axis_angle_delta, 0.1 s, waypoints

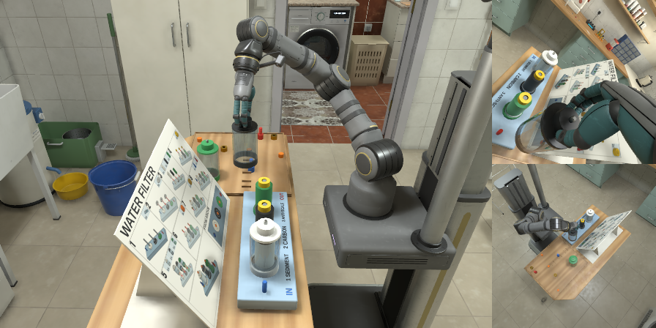R 431 43 272, 0 0 -100, 29 96 0, 31, tips 13 18 104, 20 61 105, 6 61 105. Base. Camera 408 883 684, 2 -84 -55, -100 -2 0

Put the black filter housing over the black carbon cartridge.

position: -0.1 2.6 0.6; rotation: 0.02 -0.03 1.00 8.9; gripper: 1.7; thumb: 0.1 1.6 -0.4; index: -0.1 -0.8 -0.1; middle: 0.0 -0.8 -0.2
base: 0.0 -0.1 0.0
